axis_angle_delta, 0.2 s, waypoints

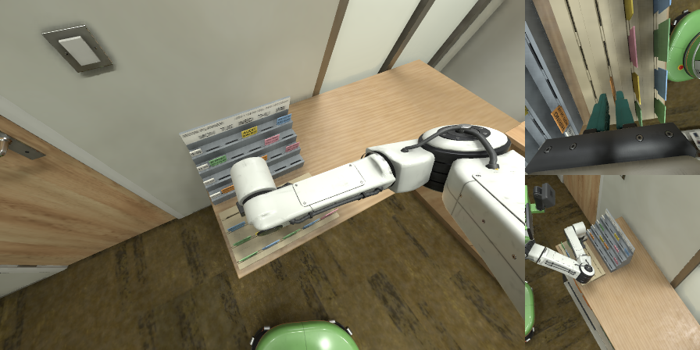R 657 197 68, 0 0 -100, -93 -37 0, 16. Base. Head -4 62. Camera 506 190 595, 47 -4 -88, -8 -100 0

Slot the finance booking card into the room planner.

position: -0.2 -0.2 -0.8; rotation: -0.60 -0.15 0.79 0.6
base: -0.1 0.0 0.0
head: -0.9 -0.3
